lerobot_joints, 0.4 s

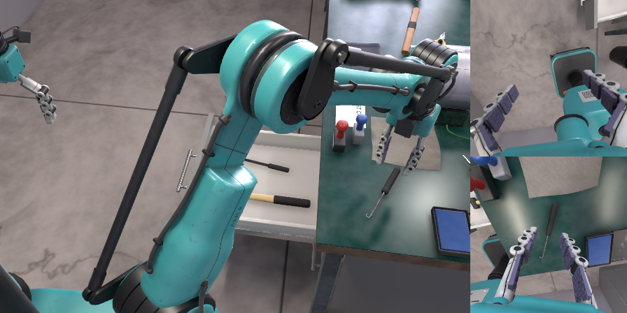R joints 40 34 121 0 90 -15, 474 -550 356, 0 0 -100, -42 -91 0, 45. L joints 6 -10 109 0 90 -6, 378 216 472, 0 0 -100, 0 -100 0, 116. Torso joints 30. Camera -210 -332 1086, 66 13 -74, 16 -99 -2
{"right_j1.pos": 40.1, "right_j2.pos": 33.7, "right_j3.pos": 120.8, "right_j4.pos": 0.2, "right_j5.pos": 89.9, "right_j6.pos": -15.1, "right_grip.pos": 39, "left_j1.pos": 6.4, "left_j2.pos": -9.9, "left_j3.pos": 109.1, "left_j4.pos": -0.1, "left_j5.pos": 90.0, "left_j6.pos": -6.4, "left_grip.pos": 100, "t1.pos": 30.0}

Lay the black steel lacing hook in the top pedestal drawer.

{"right_j1.pos": 40.4, "right_j2.pos": 37.7, "right_j3.pos": 126.7, "right_j4.pos": 0.2, "right_j5.pos": 90.0, "right_j6.pos": -15.9, "right_grip.pos": 39, "left_j1.pos": 6.4, "left_j2.pos": -9.9, "left_j3.pos": 109.1, "left_j4.pos": 0.0, "left_j5.pos": 90.0, "left_j6.pos": -6.4, "left_grip.pos": 100, "t1.pos": 30.0}
